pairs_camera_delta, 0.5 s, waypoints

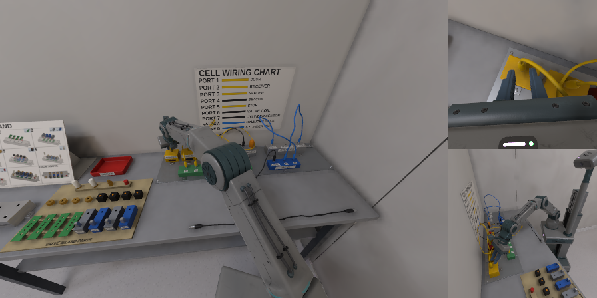R -283 -13 804, -31 34 89, 85 -32 41, 22. Base. Head 14 37. Camera 579, 0 -79 -61

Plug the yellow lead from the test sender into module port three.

position x=+69 y=-52 z=-168 rotation rx=-21.3 ry=+7.3 rz=-18.5 | base forward=+0 left=+0 turn_left=+0.0 | head pan=+0.0 tilt=+0.1
